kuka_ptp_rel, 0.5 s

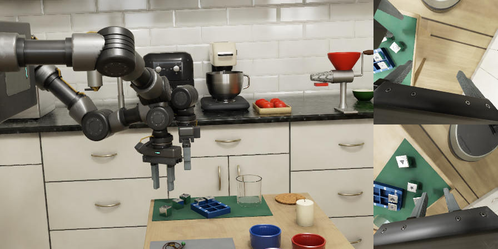R joints 91 -3 -125 75 -57 10 111, 544 -36 55, 0 0 -100, -87 50 0, 40. L joints 41 -13 -11 70 -5 -113 21, 618 84 95, 0 0 -100, 0 100 0, 110. Torso joints 786. Camera 598 -1442 496, 2 98 -18, 100 -2 -4

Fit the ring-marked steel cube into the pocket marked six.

R: PTP_REL {A1 -0.08, A2 -0.99, A3 -0.73, A4 -7.63, A5 -0.53, A6 4.30, A7 -3.42}
L: PTP_REL {A1 0.04, A2 -0.01, A3 -0.01, A4 -0.07, A5 0.01, A6 0.02, A7 0.01}
